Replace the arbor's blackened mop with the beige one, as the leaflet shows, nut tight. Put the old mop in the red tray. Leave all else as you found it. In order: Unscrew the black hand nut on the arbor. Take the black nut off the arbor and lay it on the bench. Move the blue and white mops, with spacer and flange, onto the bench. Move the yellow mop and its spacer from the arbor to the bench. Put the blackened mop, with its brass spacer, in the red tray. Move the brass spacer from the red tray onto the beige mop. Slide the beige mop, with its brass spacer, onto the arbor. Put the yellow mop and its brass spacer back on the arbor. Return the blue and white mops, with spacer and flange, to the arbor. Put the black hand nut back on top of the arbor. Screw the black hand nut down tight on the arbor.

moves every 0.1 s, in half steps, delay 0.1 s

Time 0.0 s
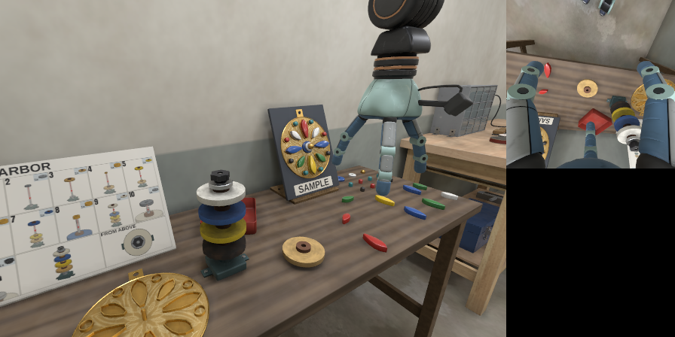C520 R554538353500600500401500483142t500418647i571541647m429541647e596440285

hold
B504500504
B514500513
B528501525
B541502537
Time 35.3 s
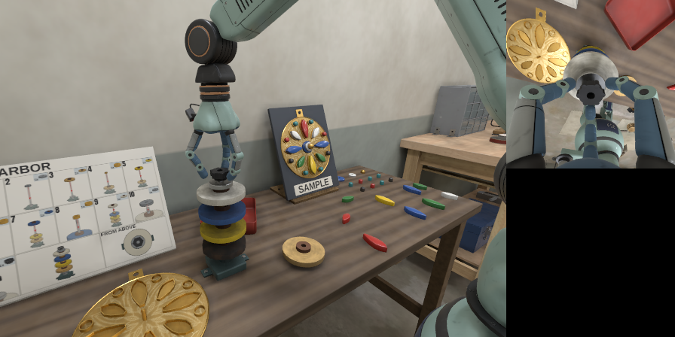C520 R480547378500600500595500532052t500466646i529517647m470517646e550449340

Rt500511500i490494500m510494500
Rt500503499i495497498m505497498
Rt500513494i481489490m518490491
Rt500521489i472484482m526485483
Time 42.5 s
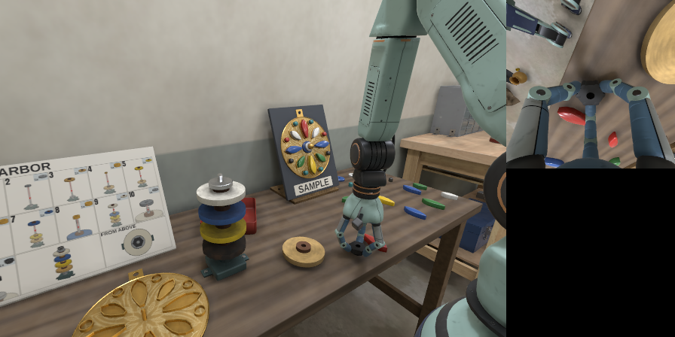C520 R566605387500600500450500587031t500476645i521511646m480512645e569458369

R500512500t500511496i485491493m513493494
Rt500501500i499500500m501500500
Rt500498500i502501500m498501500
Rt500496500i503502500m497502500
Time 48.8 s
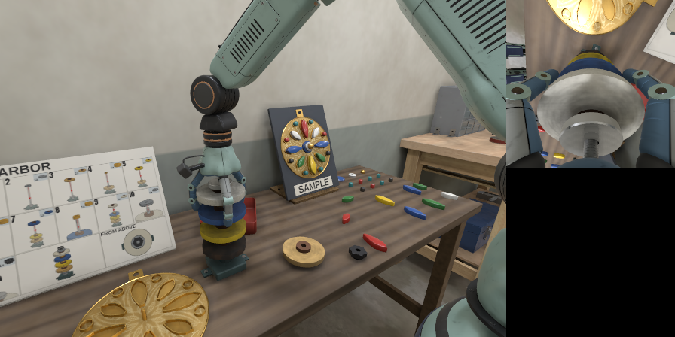C520 R480570378499600499466500594107t500439647i553531647m446531647e542455345

Rt500512501i482490500m519489501
Rm518490500
Rt500511500
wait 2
R500478500m519491500
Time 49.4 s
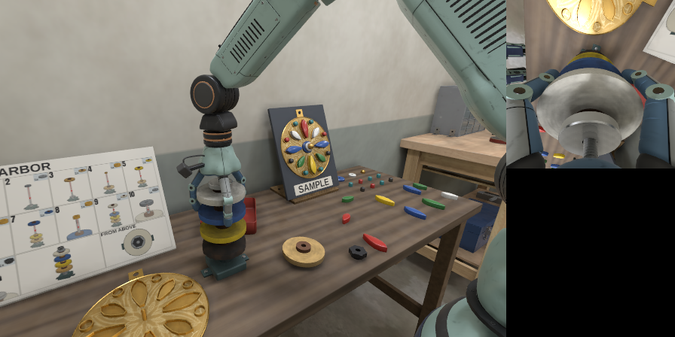C520 R480570378499600499466500594103t500441647i551529648m447530647e542455345

R500454500
R500434500
R500426498
R500422500
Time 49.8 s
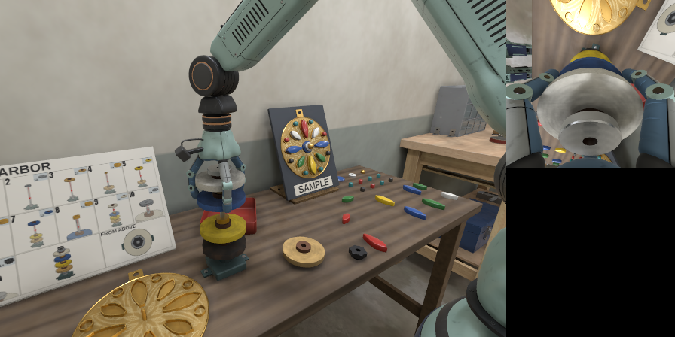C520 R480557378499600499466500594103t500441647i551529648m447530647e547451342

R500426500
R500426500
R502428502
R508432508
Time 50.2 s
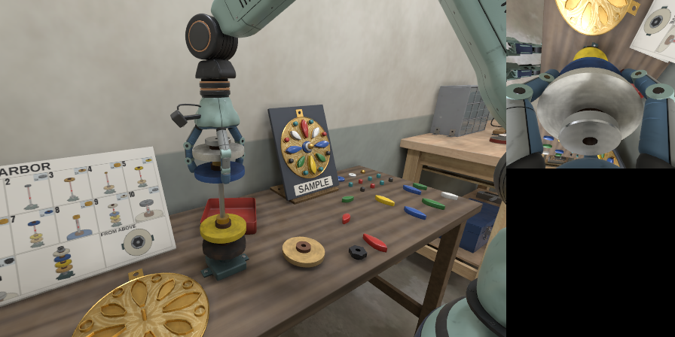C520 R480541378499600499466500594103t500441647i551529648m448530647e552447339

R519442515
R538464532
R557484551500498498500
R571494562500496498500i482493500m518490500
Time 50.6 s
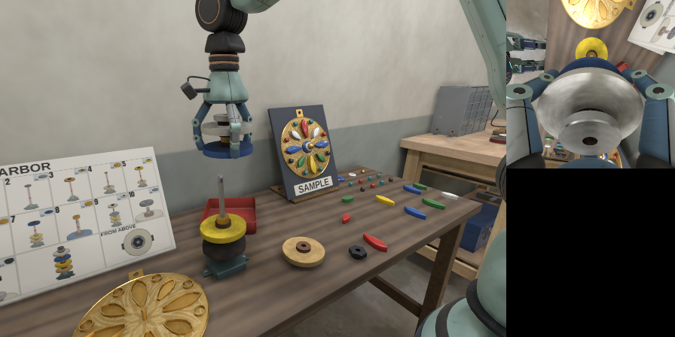C520 R488533385499600499465500594103t500441647i552529648m448530647e558445339

R580498568500496500500
R582498568502496500500
R582498568
R582504568500496498500
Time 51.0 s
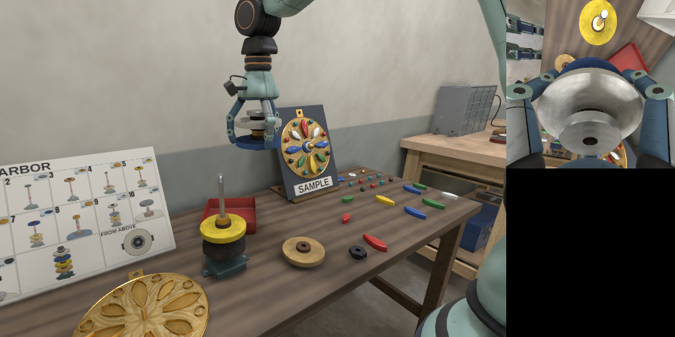C520 R506533400499600500463500593103t500441647i551529648m447530647e565443340

R582510570500496498500
R578520568502496500500
R573532562502496500500
R569548556502496498500
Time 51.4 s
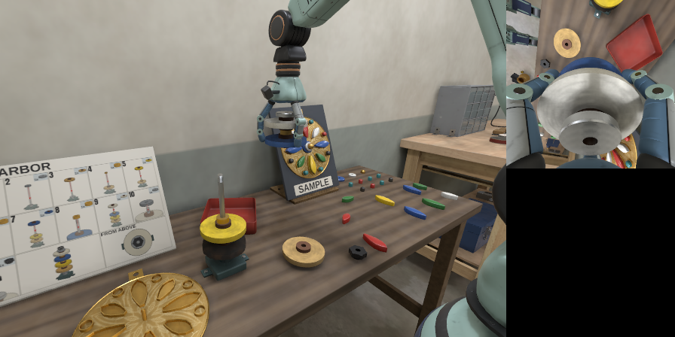C520 R522537413499600499460500592103t500441647i551529648m447530647e567444344

R563564553
R552578545500498498500
R540588536i483492499m519492499
R527596525502500500500
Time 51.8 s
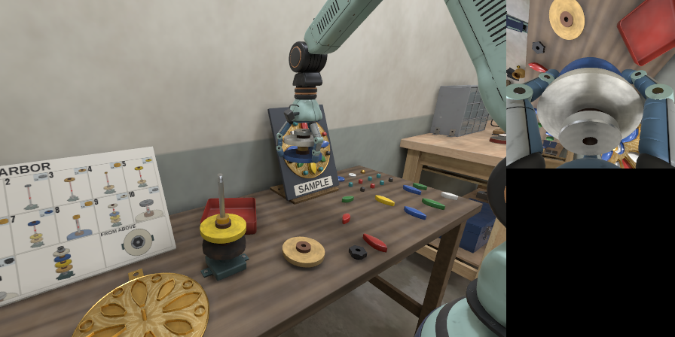C520 R535552424499600499458501591103t500441647i551529648m447530647e567448353

R517602515
R508602508
R504606502
R500604498
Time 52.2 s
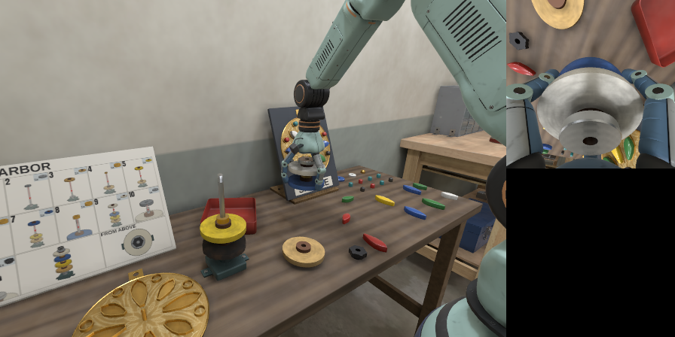C520 R538575427499600499458501591103t500441647i551529648m447530647e564456364

R498596498
R498572498
R500550498
R500526498
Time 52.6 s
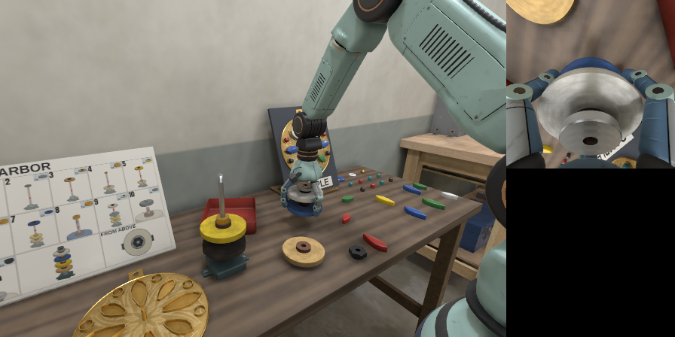C520 R538595427500600499458501591103t500441647i551529648m448530647e560465374

hold
hold
hold
R500512500
R500526502
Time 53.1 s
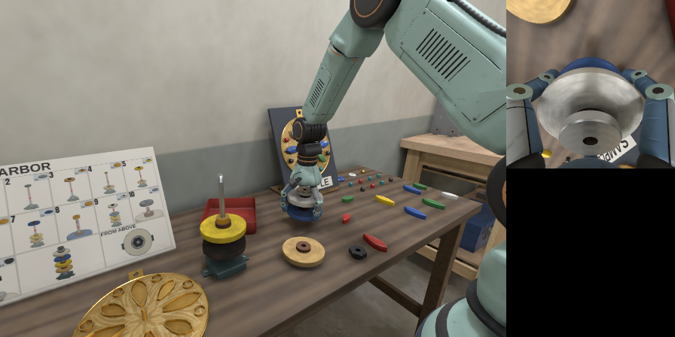C520 R538597427499600500458500591103t500441647i551529648m448530647e560467375

R500528502
R502522500
R502516500
R500516500t500508500i486495500m514493500
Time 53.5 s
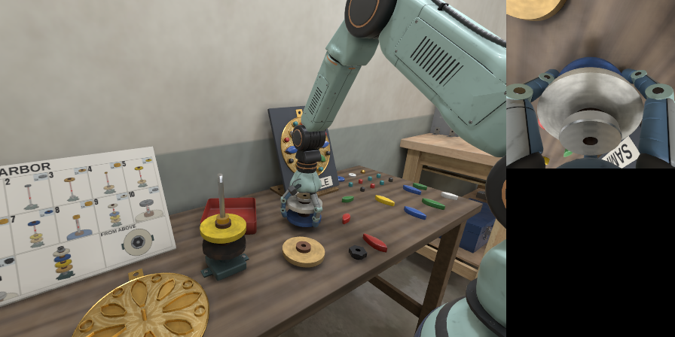C520 R538604427499600500458500591103t500441647i551529648m448530647e558471379

Rt500503500i495498500m505498500
R500500500t500499500i501501500m499501500
Rt500497500i503502500m497502500
Rt500495500i504502500m496503500
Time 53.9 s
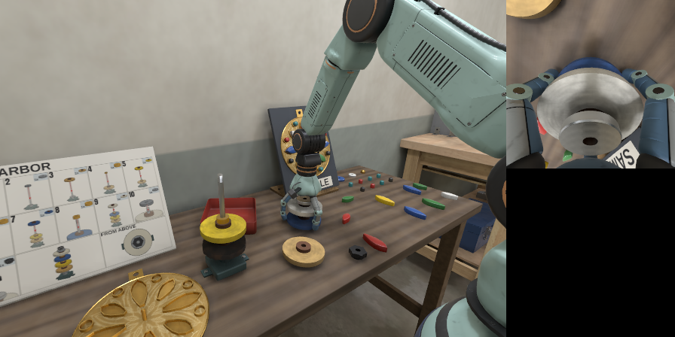C520 R538605427499600500458500591106t500439647i553530648m446531647e558472379

Rt500489500i509505500m492505500
Rt500492499i506504499m495503499
hold
Ri501501499
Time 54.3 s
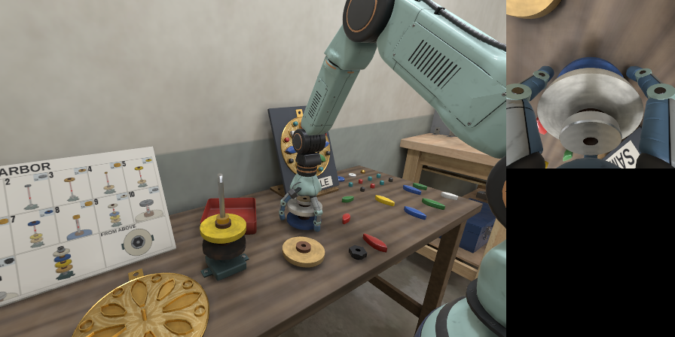C520 R538605427499600500458500591122t500430647i559534648m440535647e558472379

hold
hold
hold
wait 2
R500478500
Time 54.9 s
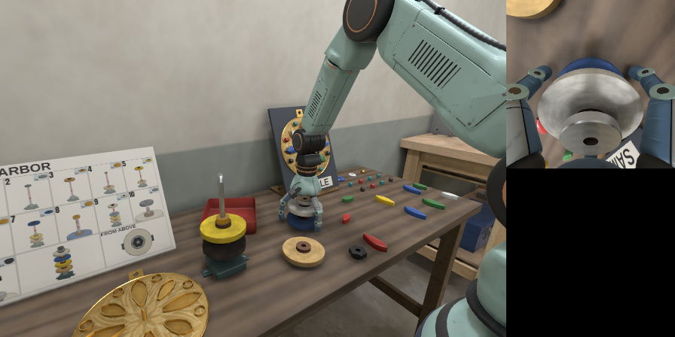C520 R538605427499600500458500591124t500430646i560535647m440535646e558472379

R500452500
R500430500
R500420500
R500414500
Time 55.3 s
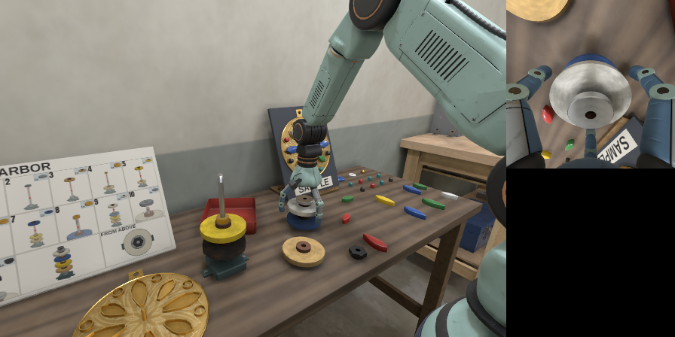C520 R538596427499600500458500591124t500430646i560535647m440535646e560467375

R500416498t500495500i505503500m496502500
R498408498
R496402496m496502500
R489402491
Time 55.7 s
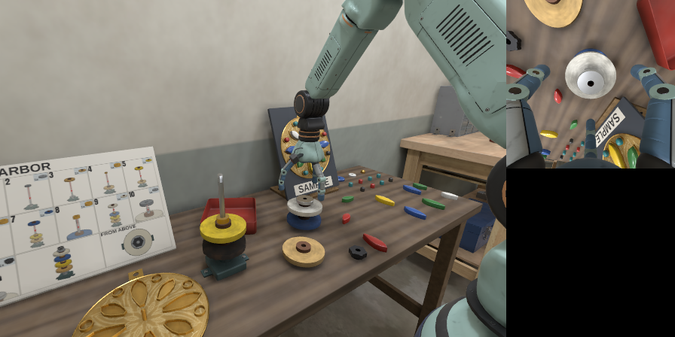C520 R538573427499600500458499591133t500425646i565537647m436537646e565455363

R483402481
R472406469
R464416460
R453430448500502500500
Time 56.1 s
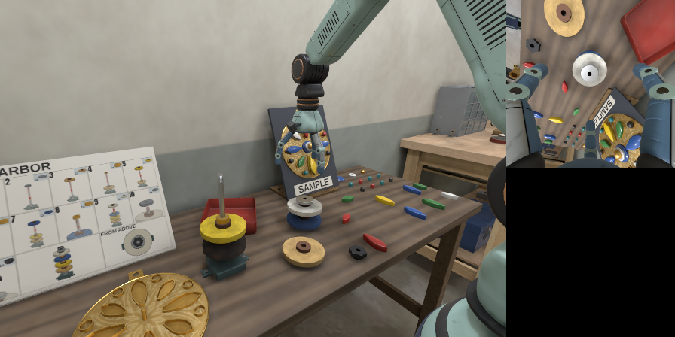C520 R533552422499600500458499591134t500425646i565538647m435538646e567447351

R445444439502504502500
R440460431504504502500
R434472425504504502500
R434486425502504502500
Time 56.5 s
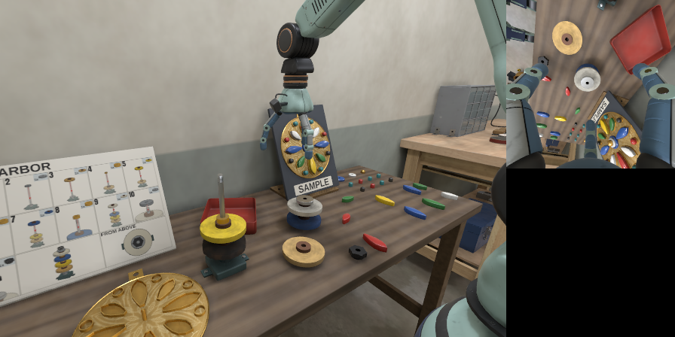C520 R521541407499600503460496592134t500425646i565538647m435538646e568442340

R432494425502504502500
R432498425
R432500423502502502500
R430502422502504502500
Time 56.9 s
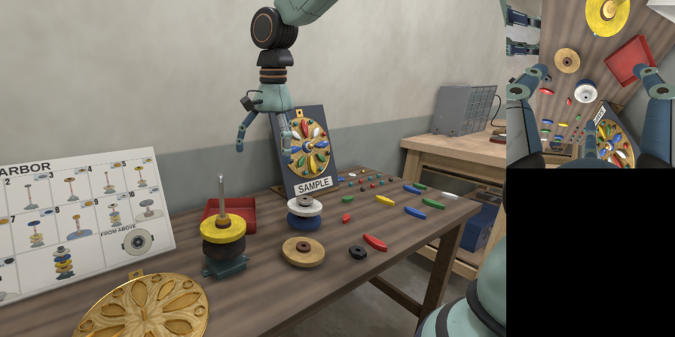C520 R506539391498600506463494593134t500425646i565538647m435538646e567441335

R432502423502504502500
R432500427502502504500
R436500431502502504500
R451502445
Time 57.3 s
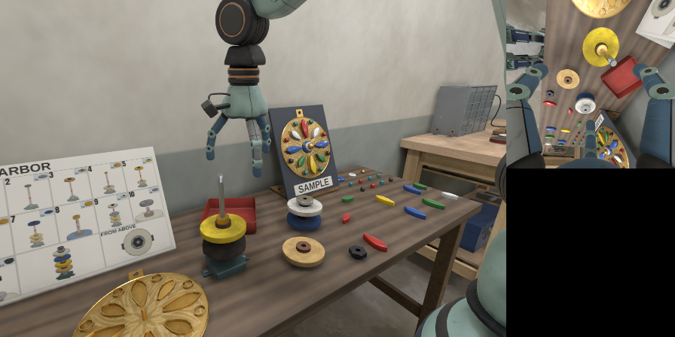C520 R492539376498600509465491593134t500425646i565538647m435538646e564441333

R466500462
R483500481
hold
R500500500
